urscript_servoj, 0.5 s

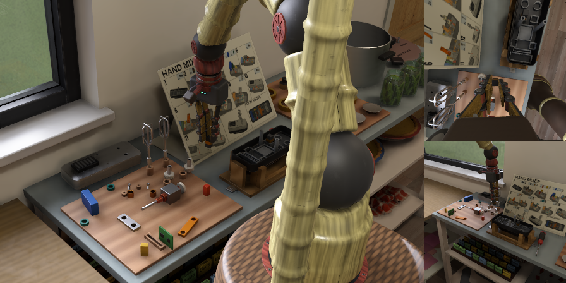R joints 31 35 30 78 -7 33 57, 582 -354 163, 2 -9 -100, -99 -13 -1, 15. Torso joints 377. Base. Camera -300 695 1038, 53 -64 -55, -75 -66 5
servoj([0.5435, 0.6143, 0.5224, 1.3584, -0.1240, 0.5786, 0.9959])
rq_move(226)
set_torso([0.377])
set_base([0.000, 0.000, 0.0000])

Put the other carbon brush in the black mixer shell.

servoj([0.7193, 0.6526, 0.4942, 1.3038, -0.1298, 0.6264, 0.9297])
rq_move(238)
